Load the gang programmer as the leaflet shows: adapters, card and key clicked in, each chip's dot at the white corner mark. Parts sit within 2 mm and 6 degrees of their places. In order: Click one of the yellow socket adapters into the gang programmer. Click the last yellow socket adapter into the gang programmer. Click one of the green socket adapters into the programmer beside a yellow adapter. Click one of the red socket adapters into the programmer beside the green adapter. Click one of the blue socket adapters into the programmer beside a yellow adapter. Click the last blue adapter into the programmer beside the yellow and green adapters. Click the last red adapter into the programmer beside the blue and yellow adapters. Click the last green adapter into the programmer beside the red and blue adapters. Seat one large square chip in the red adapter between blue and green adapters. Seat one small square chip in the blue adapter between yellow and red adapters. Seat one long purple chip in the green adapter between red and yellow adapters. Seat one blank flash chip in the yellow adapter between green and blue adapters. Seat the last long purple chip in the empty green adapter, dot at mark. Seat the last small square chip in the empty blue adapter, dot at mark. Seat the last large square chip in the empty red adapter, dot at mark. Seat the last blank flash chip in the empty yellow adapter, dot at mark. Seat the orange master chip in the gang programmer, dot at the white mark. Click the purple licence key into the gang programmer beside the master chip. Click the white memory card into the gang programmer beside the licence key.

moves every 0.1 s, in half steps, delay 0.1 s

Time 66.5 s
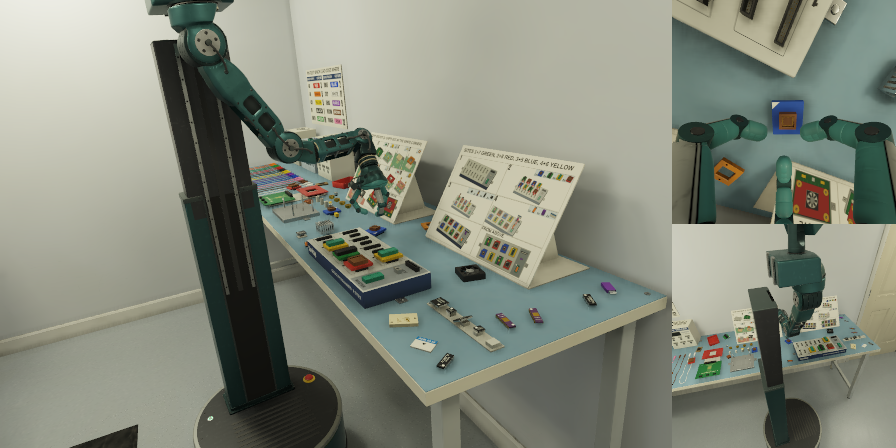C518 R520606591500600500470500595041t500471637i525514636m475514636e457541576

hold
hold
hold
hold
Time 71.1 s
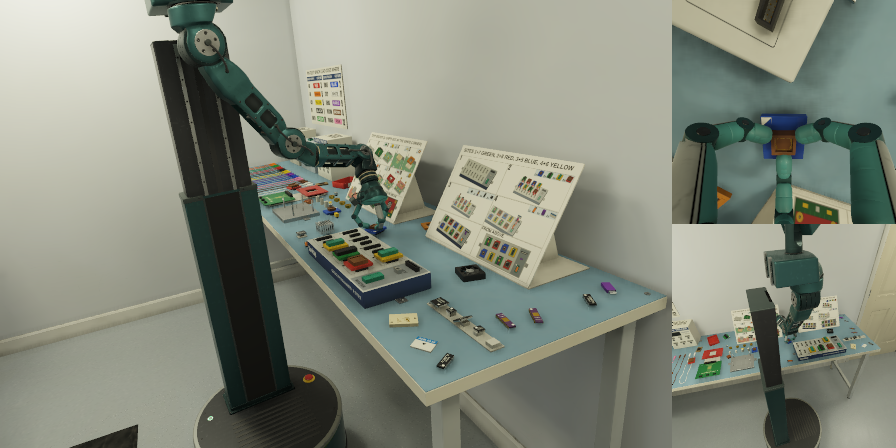C518 R519618592500600500470500595029t500477636i520511636m481511636e460539577

R510436499512520492500
R520442497524540483500
R523460494531552479500i498498499m501498499
R524476490533560478500i497498499m502498499
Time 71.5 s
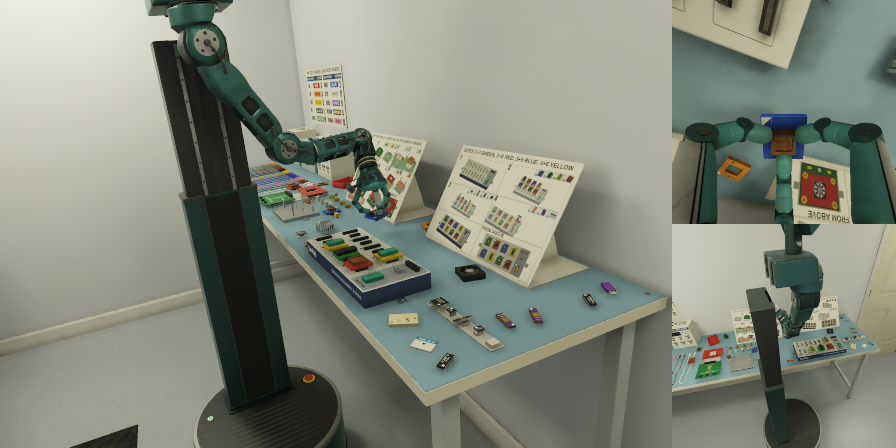C518 R522605592508599509484493599029t500477636i520511636m481511636e456542573

R524482483533564480500i497497499m502498499
R522484478533564480500i497497498m501498499
R518484473532564483500i498498499m500498500
R514484468531566485500i499498499m500499500
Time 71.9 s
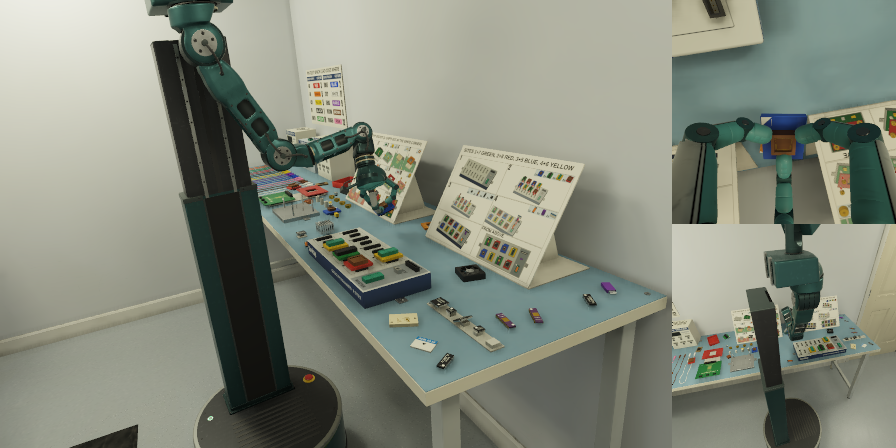C518 R528600589532592523527468591028t500476636i520511636m482511636e453546567

R512486462530568488500i498498498m500498499
R508488457528568488500i498497498m501498498
R501488453528570490500t500502499i498497498m501498498
R493490449528570495500i498497498m501498499
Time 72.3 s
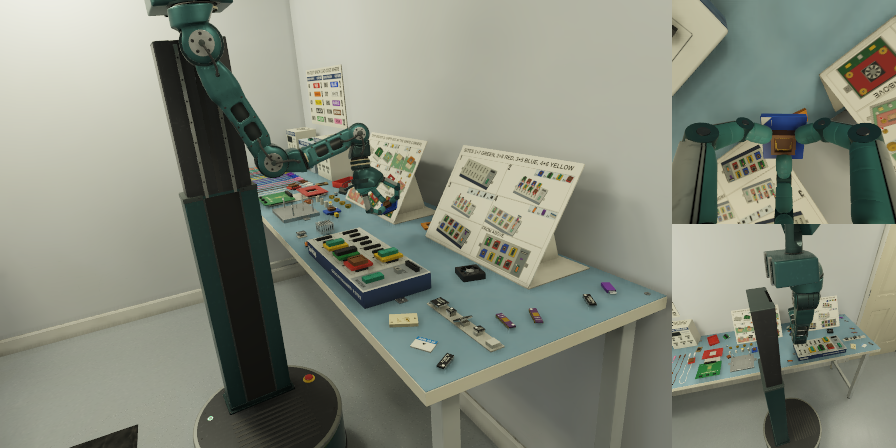C518 R531597581554582520562446557028t500476636i520511636m481511635e448549561

R488492447527570497500i498497499m501498500
R482494447527570499500i498497498m501498500
R473498448528570503500i498497499m501498500
R466500450527570505500i498497498m501498499
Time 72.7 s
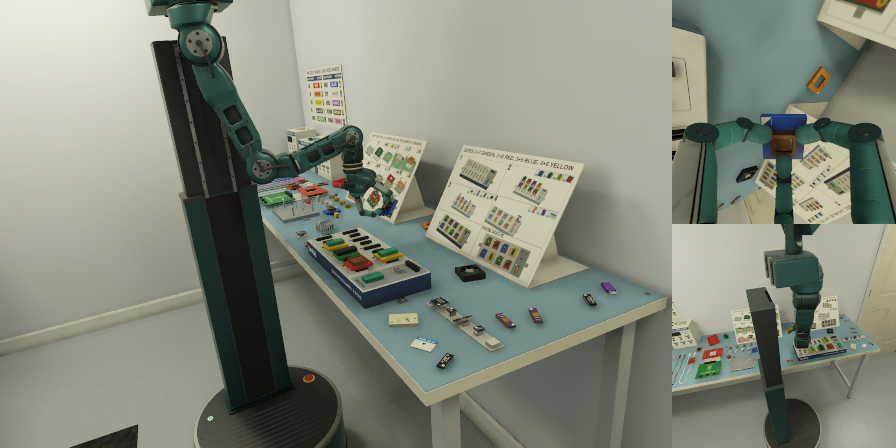C518 R528595569563577505577437505028t500476636i520511636m481511636e441551557

R458502453526570508500i498497498m501498499
R453504457525570510500i498497498m501498499
R446506461526570514500i498497498m501498499
R440508468527568516500t500503499i498497498m500498499
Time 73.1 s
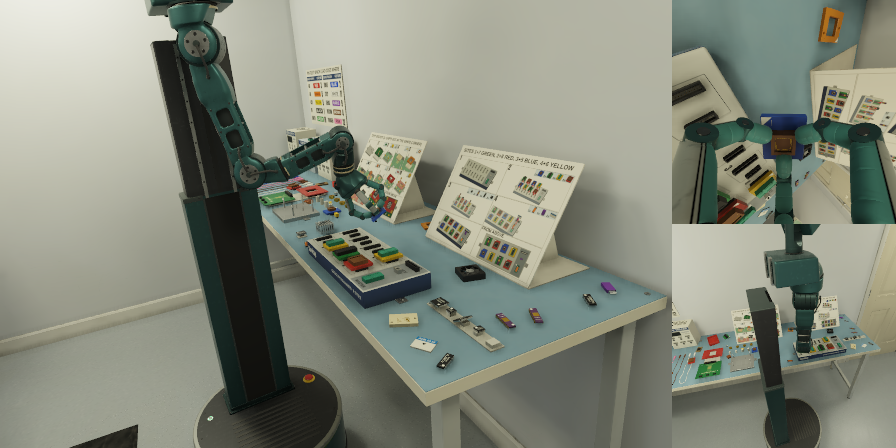C518 R519595558557581488569445453028t500476636i520511636m482511636e434553554

R434508474528568520500i498497499m500498499
R430508482529566522500i498497499m500498499
R427508491528564524500t500502499i498497498m501498499
R423508499529564528500i498497499m500498500
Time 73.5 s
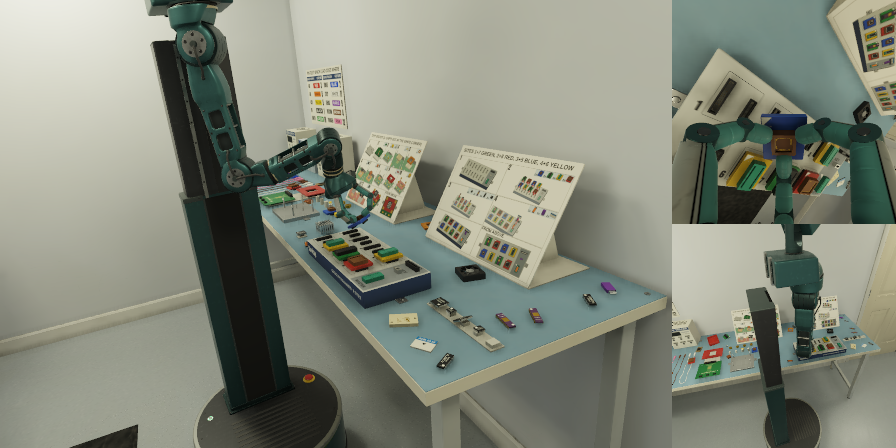C518 R504597553537591483540468414028t500477636i520511636m481511635e426554552

R424508507529560530500i498497498m501498499
R430510512527554529500i498497499m500498500
R443518513521542524500i499498499m500498500
R458524513515528518500i499498499m500498500
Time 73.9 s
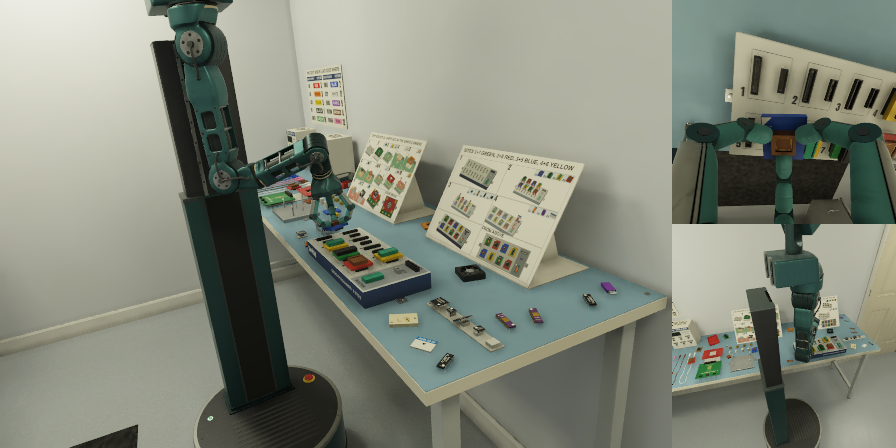C518 R487599554510599493501493400028t500477636i520511636m481511636e418555553

R477526508508514510500i499498499m500498500
R492526503t500501500i498498499m501498499
R500516500i498498499m501498499
Ri498498499m501498499
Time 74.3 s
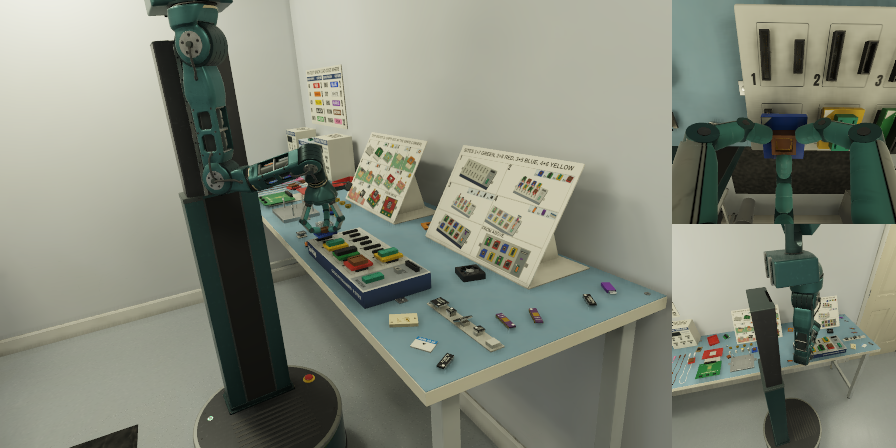C518 R481605556501600500487500401029t500477636i520511636m481511636e414554554

Rt500502499i499498499m500498499
Ri499498499m500498499
Ri499498499m500498500
Ri499498499m500498500
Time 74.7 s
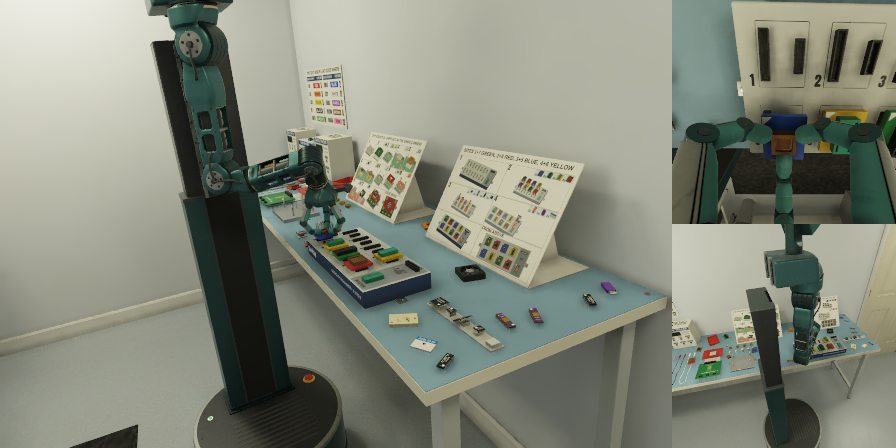C518 R481605556501600500487500401029t500477636i520511636m481511636e414554554

Ri499498499m500498500
Ri499498499m500498499
Ri499498499m501498499
Ri499498499m501498499
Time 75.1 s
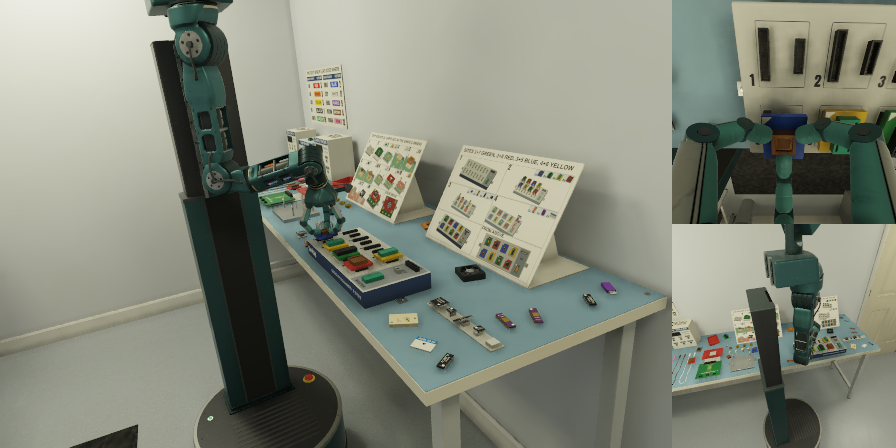C518 R481605556501600500488500401029t500477636i520512636m481511636e414554554

R501502502502500499500i499498499m500498499
R501502504i499498499m500498500
R501502504503500501500i499498499m500498500
R501502502i499498499m500498500
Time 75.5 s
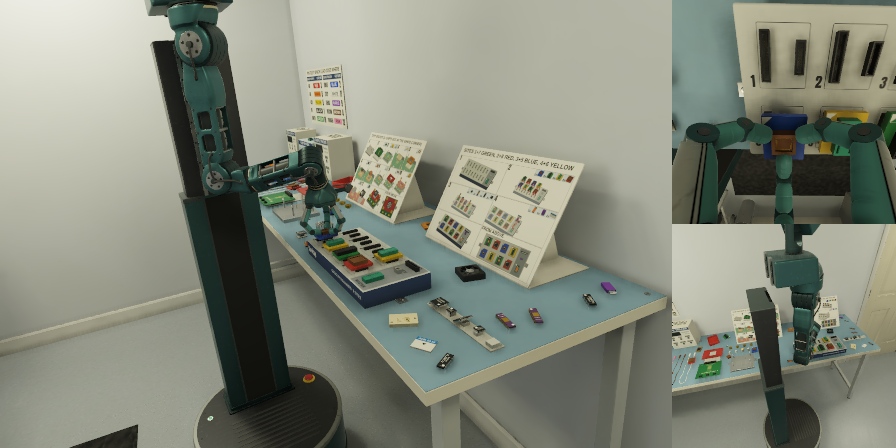C518 R481606557502600501488501401029t500477636i520512636m481511636e414554554

R500504500i499498499m500498499
R500504500i499498499m501498499
R500504500i499498499m501498499
R500504500i499498499m500498500
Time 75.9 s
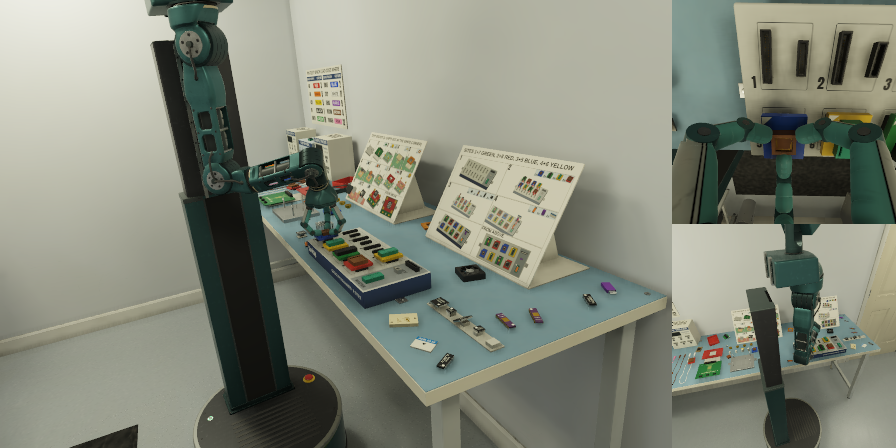C518 R481606557501600501488502401029t500477636i520512636m481511636e415554554

R502506499i499498499m500499500
R500508500i499498499m500499500
R498508501i499498499m500499500
R497512499i499497499m500498500
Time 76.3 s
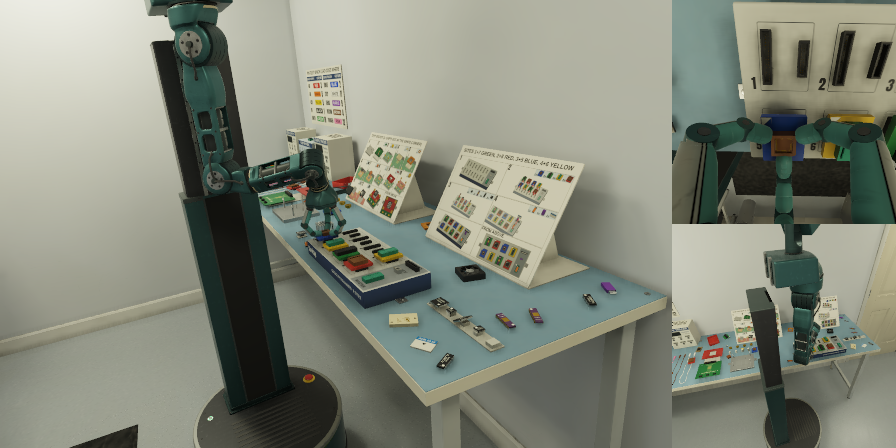C518 R481607557501600501488501401028t500477636i520511636m481511635e415554554

R499514498i498497500m501498500
R499518498i498497500m501498500
R501522497i498497500m501498500
R501526497i497498500
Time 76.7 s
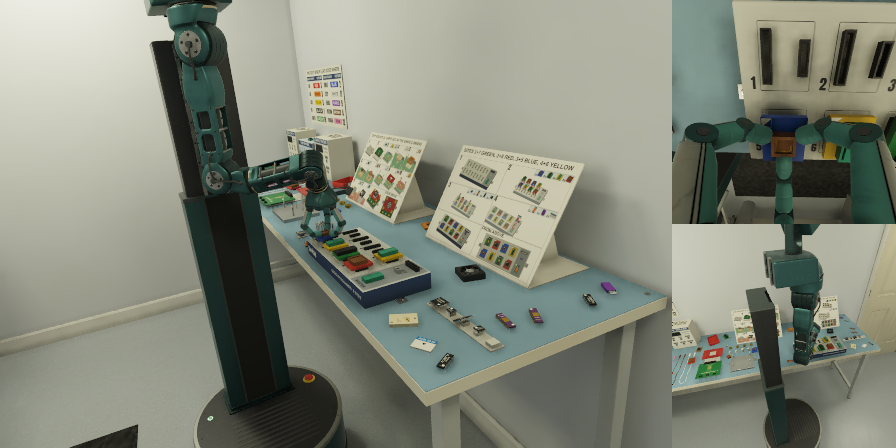C518 R481608557502600502488502401028t500477635i520511635m482511635e414554554

R502530499
R502532499
R502532499
hold
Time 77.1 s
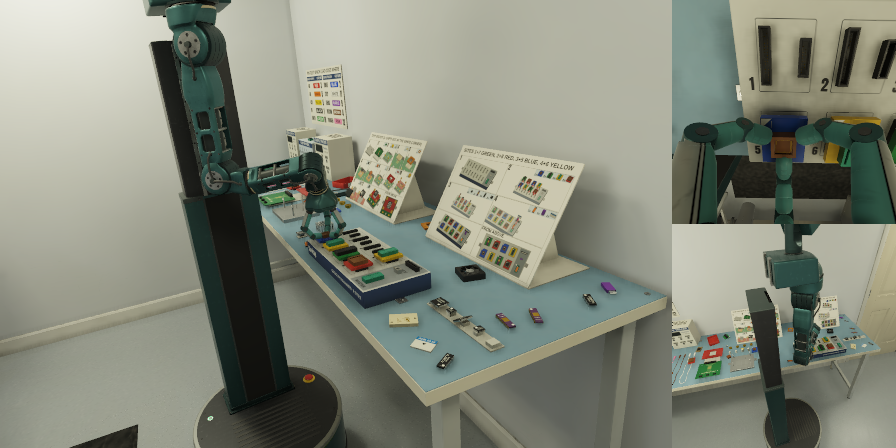C518 R481609557502600502488502401028t500477634i520511634m482511633e414554554

R500528500
hold
hold
R499518498
R499508498
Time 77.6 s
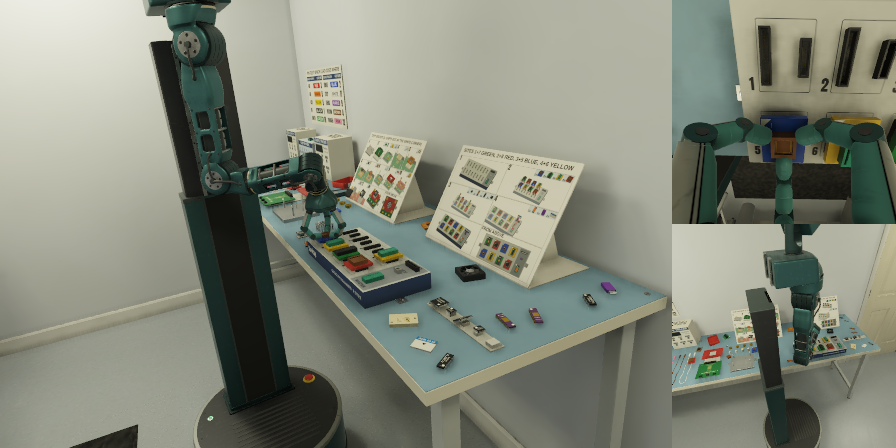C518 R481609557503600502488502401028t500477634i520511634m482511633e414554554

R500498500
R500492500i498499500
R499492498t500500499i499500499m501500499
Rt500499498i501500498m500500498
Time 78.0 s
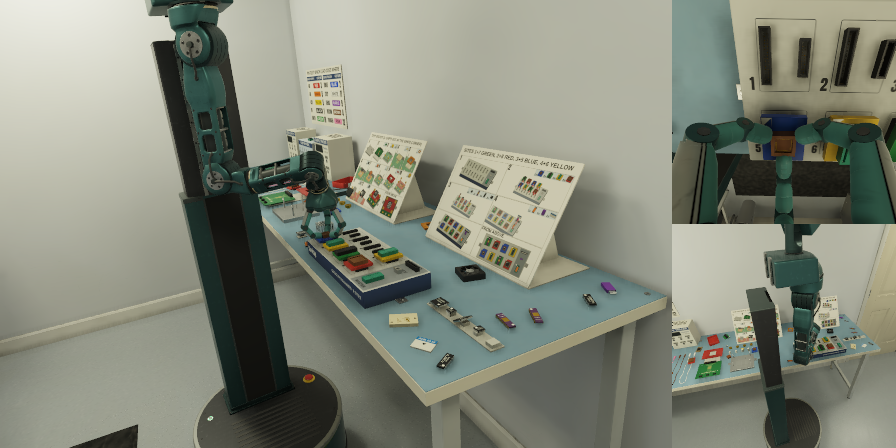C518 R481608557501600501488501401028t500477636i519511636m481511635e414555554

Rt500499498i501501498m499501498
Rt500498499i502501499m498501499
Rt500498500i502501500m497502500
Rt500498501i502501501m497502501
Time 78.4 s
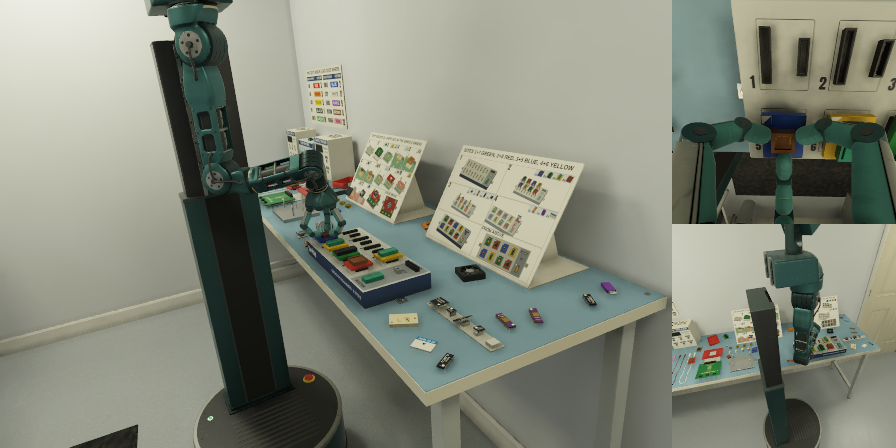C518 R481608557501600501488501401031t500475635i520512634m481511634e414554554

R500500500t500498501i502501502m497502502
Ri502501502m497502502
Rt500499501
Ri502501501
